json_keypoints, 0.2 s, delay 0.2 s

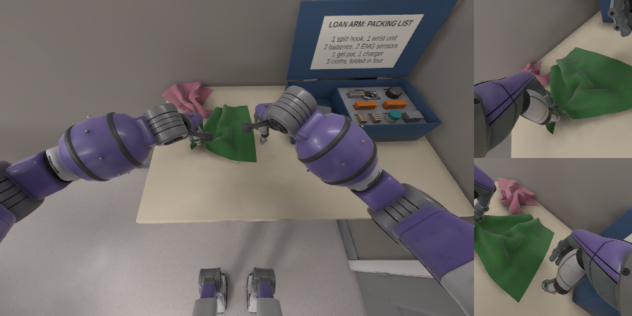R 497 -74 846, 0 0 -100, 99 11 0, 40, tips 15 20 124, 21 74 125, 4 74 125, -13 75 121. L 500 123 809, 0 0 -100, -100 6 0, 0, tips 15 -38 126, 21 -52 126, 4 -52 126, -12 -48 122. Base. Head 0 60. Camera 157 0 1285, 50 0 -87, 0 -100 0
{"right": {"points": [497.4, -73.7, 966.3, 467.8, -77.2, 846.3, 527.0, -70.4, 846.3], "thumb": [14.9, 19.6, 124.4], "index": [21.0, 74.3, 125.2], "middle": [3.8, 74.1, 125.2], "ring": [-12.8, 75.0, 121.3]}, "left": {"points": [499.6, 122.4, 928.6, 489.7, 123.3, 808.6, 509.7, 122.0, 808.6], "thumb": [14.9, -38.1, 125.6], "index": [20.6, -52.5, 126.3], "middle": [4.2, -51.6, 125.9], "ring": [-12.4, -47.5, 122.1]}, "base": [0.0, 0.0, 0.000], "head": [-0.001, 1.049]}

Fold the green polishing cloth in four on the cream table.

{"right": {"points": [492.9, -62.3, 932.9, 462.9, -65.1, 813.0, 522.4, -59.8, 812.9], "thumb": [15.0, 19.6, 124.4], "index": [21.0, 74.7, 125.2], "middle": [3.8, 74.2, 125.1], "ring": [-12.7, 75.3, 121.3]}, "left": {"points": [499.8, 123.0, 928.3, 489.9, 123.9, 808.3, 509.9, 122.7, 808.3], "thumb": [17.3, -60.9, 116.8], "index": [20.3, -38.7, 121.0], "middle": [4.6, -45.3, 122.9], "ring": [-12.3, -47.0, 121.9]}}
